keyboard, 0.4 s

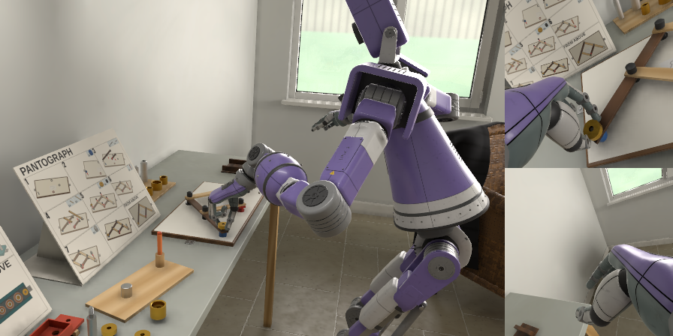R 271 421 1896, -81 58 12, 15 0 99, 19, tips 15 23 124, 15 71 126, 7 44 74, -10 40 66. L -58 552 1216, 0 100 0, 100 0 -2, 4, tips 0 -33 123, 30 -60 125, 7 -44 70, -10 -41 62. Base. Camera 1422, 1 30 95, 100 -4 0

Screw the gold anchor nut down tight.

R> x1 L> z9 thumb -1 14 1 index 0 -13 2
